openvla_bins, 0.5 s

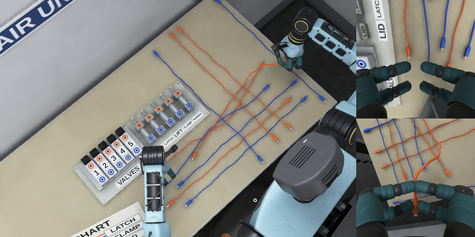R 387 -198 1654, -13 56 82, -40 -79 47, 0, tips 19 -5 107, 19 5 107, -19 10 107, -19 -10 108. L -66 190 1641, 5 32 95, 66 70 -27, 12, tips 19 14 109, 19 -14 109, -19 -14 109, -19 14 109. Base. Camera 1703, -4 -33 -94

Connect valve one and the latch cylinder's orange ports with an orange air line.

127 129 127 128 128 128 0 128 128 128 128 128 128 128 128 128 128 128 128 128 128 128 128 128 128 29 128 128 128 128 128 128 128 128 128 128 128 128 128 128 128
